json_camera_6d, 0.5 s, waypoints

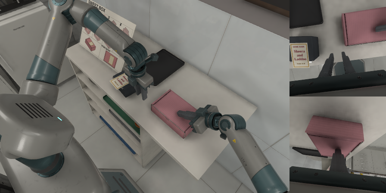R 167 80 865, -53 -7 85, -72 56 -41, 0. L -15 -8 875, 8 54 84, 69 58 -44, 30. Camera 819, 0 -59 -80
{"right": {"position": [0.167, 0.080, 0.865], "rotation": [0.447, 0.825, 0.345, -0.722, 0.560, -0.406], "gripper": 0.000}, "left": {"position": [-0.015, -0.008, 0.875], "rotation": [0.719, -0.612, 0.329, 0.691, 0.577, -0.436], "gripper": 0.030}}

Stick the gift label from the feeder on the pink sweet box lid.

{"right": {"position": [0.167, 0.076, 0.860], "rotation": [0.443, 0.828, 0.345, -0.723, 0.557, -0.409], "gripper": 0.000}, "left": {"position": [-0.015, -0.014, 0.867], "rotation": [0.717, -0.614, 0.330, 0.693, 0.577, -0.433], "gripper": 0.030}}
